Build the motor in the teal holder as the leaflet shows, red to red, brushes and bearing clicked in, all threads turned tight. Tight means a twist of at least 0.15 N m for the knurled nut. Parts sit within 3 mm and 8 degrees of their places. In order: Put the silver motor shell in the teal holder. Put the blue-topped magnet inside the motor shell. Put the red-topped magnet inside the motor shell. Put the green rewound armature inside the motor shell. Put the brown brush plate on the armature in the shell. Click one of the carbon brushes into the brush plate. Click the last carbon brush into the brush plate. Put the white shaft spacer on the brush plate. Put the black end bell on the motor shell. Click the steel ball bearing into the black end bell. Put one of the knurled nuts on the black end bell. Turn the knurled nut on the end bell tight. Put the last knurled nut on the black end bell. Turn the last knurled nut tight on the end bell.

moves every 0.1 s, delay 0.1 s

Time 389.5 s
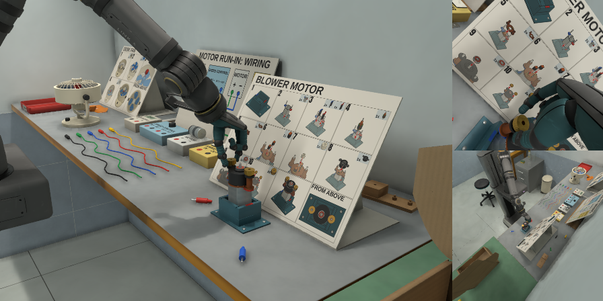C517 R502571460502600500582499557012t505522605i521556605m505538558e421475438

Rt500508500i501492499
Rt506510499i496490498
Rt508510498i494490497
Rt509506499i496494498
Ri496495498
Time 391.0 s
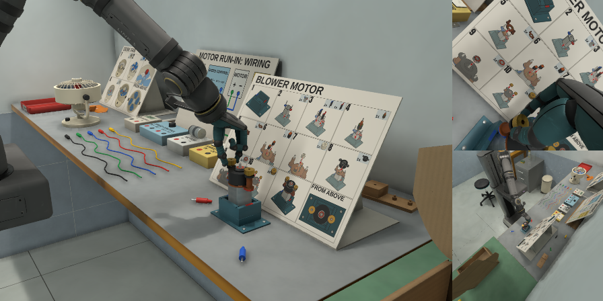C517 R502571460502600500582499557009t513524605i513554605m505538558e421475438

R500500500t496498500i503503500
Rt490501500i509499500
Rt487505500i512496500
Rt490507500i510494500
Rt496508499i503493499
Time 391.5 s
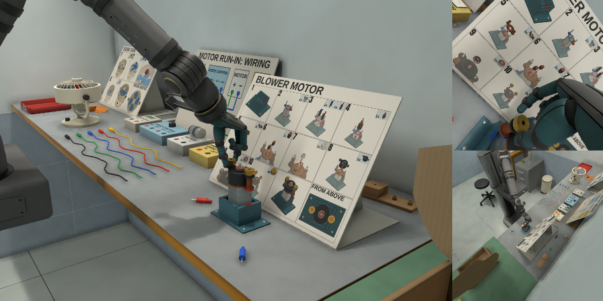C517 R502571460502600500582499557010t503523605i523555605m505538558e421475438

Rt503509499i497491498
Rt507510499i494490498
Rt509507500
Ri497495498
Rt509507499i497495498
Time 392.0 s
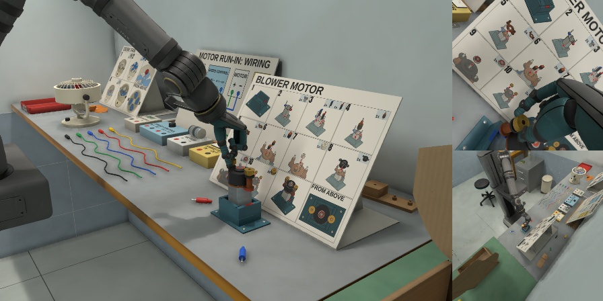C517 R502571460502600500582499557002t503528605i522548605m505538558e421475438

Rt509507498i496495497
Rt509507497i495495497
Rt510508497i495494497
Ri495493497
Rt508510497i496493498
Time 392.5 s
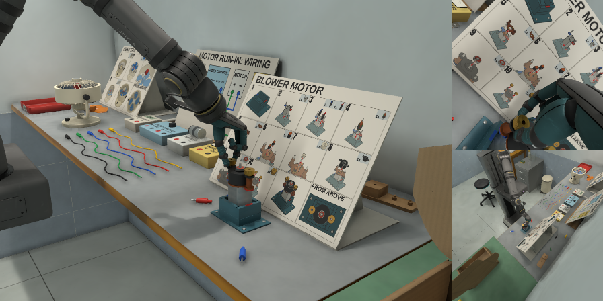C517 R502571460502600500582499557007t508525605i517551605m505538558e421475438

Rt507511497
Rt504500499i499501500
Rt502497500i500504500
Rt501496500i499505500
Rt498497500i502504500
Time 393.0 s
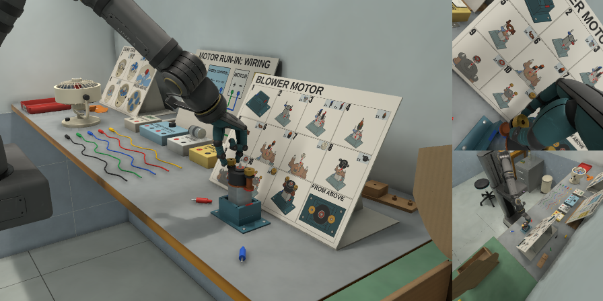C517 R502571460502600500582499557011t514523605i513555605m505538558e421475438

Rt492499500i507501500
Rt487503500i511497500
Rt487506500i511494500
Rt493507500i506493500
Rt502509500i500492499
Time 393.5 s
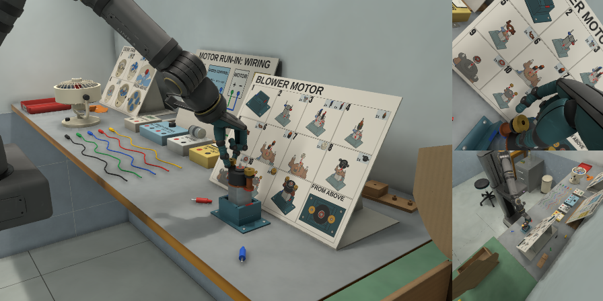C517 R502571460502600500582499557009t500524605i525554605m505538558e421475438

Rt507511499i495490498
Rt508510498i495490497
Rt508506499i496494498
Rt508506499i496495498
Rt509506499
